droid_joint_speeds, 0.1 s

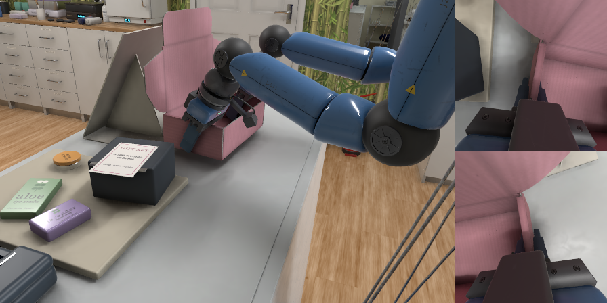R joints -24 19 81 -5 -74 10, 610 4 42, 44 11 -89, 24 -97 0, 13. L joints -3 3 102 -8 -79 16, 554 222 42, 44 11 -89, 24 -97 0, 13. Torso joints 787. Base. Camera 19 720 381, 58 -68 -44, -75 -66 3

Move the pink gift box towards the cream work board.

[0.01, 0.01, 0.08, 0.01, -0.09, -0.01, 0.96, 0.00, 0.01, 0.09, 0.00, -0.10, -0.01, 0.96, -0.091, 0.000, 0.000, 0.00]
